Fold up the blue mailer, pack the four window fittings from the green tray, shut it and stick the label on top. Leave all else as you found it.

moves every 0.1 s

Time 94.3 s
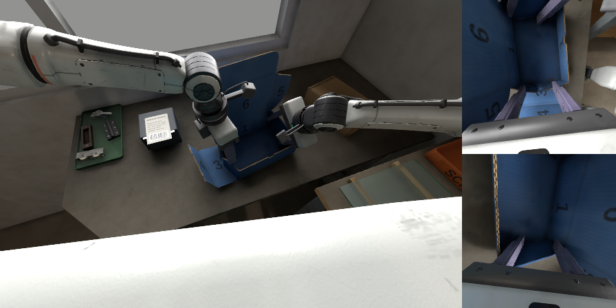C559 R538623350482584552462446575078e617544289 L495613321512599509550502414071e418525296 E493559

R503490501500501500500
R501480503501500500500
R500478503501501500500
R505487501500508501500
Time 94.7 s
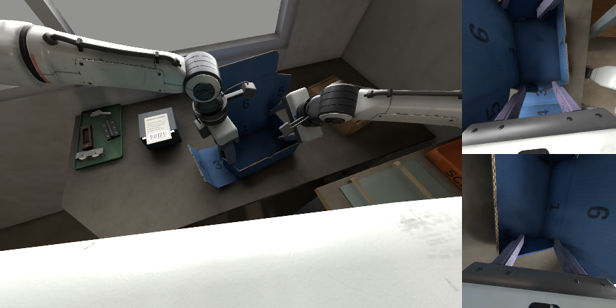C559 R539615350483583552464445575080e618542287 L495613321512599509550502414071e418525296 E493559

R510496500499515501500
R509504501499512500500
R504509501
R503511501
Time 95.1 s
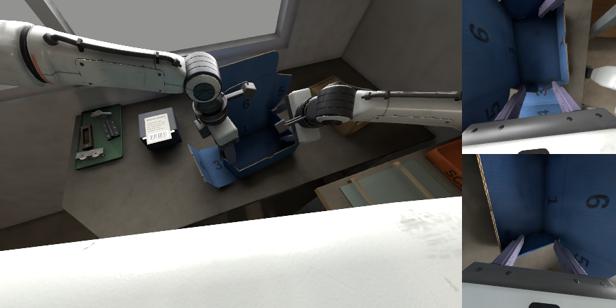C559 R541616349489584554475445580080e617543288 L495613321512599509550502414071e418525296 E493559

R503513501e499501501
R503513501
R504516500
R504519499
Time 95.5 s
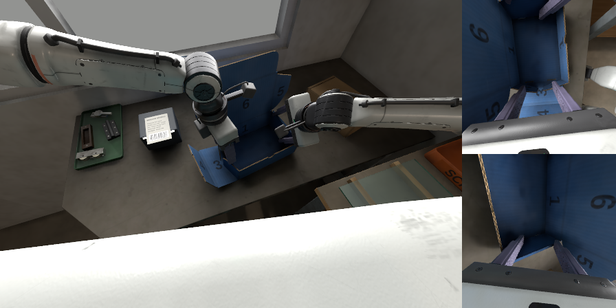C559 R541618350488582556475443578081e617543288 L495613322512599509550502414071e418525296 E493559

R505521499
R505521498
hold
hold
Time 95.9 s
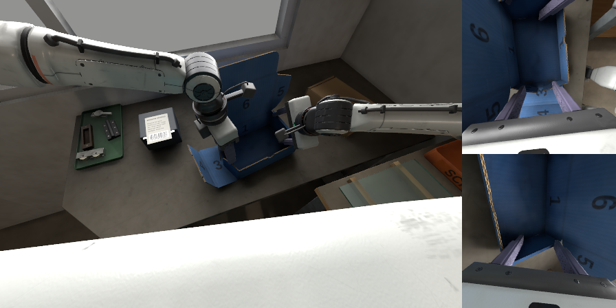C559 R541619350487580558475440576082e618544288 L495613322512599509551502414070e418525296 E493559

hold
L500513500
L502511501
L505504503
L507495504500499500497
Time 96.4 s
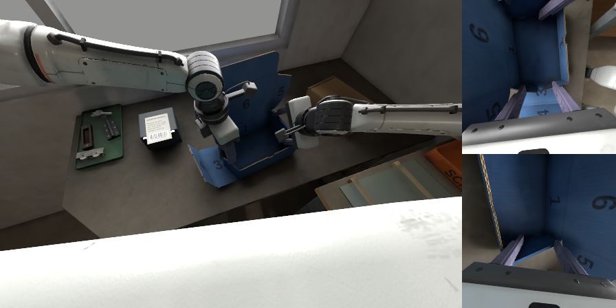C559 R541618350487580559475440576082e618544287 L496613322511599508550502414071e419525296 E493559

L504485503500494500500
L498478500500487499478
L491482497499473497500e488485494
L487490495498459495482e486486493
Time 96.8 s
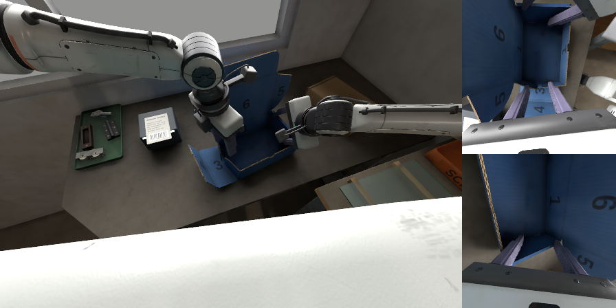C559 R541618350487580559475440576082e618544287 L495605321511599511569500427050e417520295 E493559

L484495495498453495500
L483496494498452495483
L482497493498452495500
L481498492498452495486e486492492
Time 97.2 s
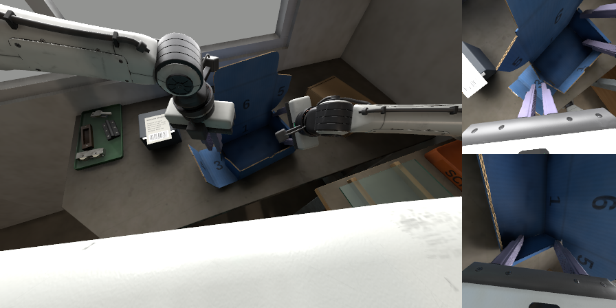C559 R541619350487580559475440576082e618544287 L487602317509598516599492491014e410517291 E493559

L477498491498455495500e485491490
L471499490498461496500
L465504489498476499500
L464510489
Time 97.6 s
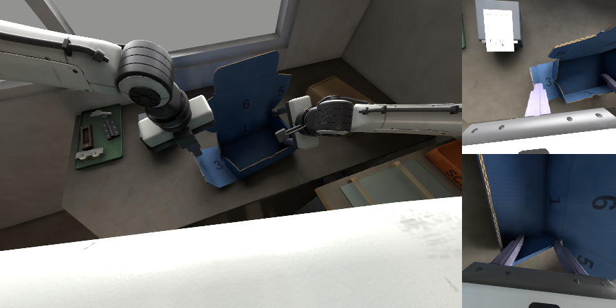C559 R541618350487580559475440576082e618544287 L475602312505598519589487544000e401514286 E493559

L475518493499499501500
L489525498
L498522501
L501516502e506505505
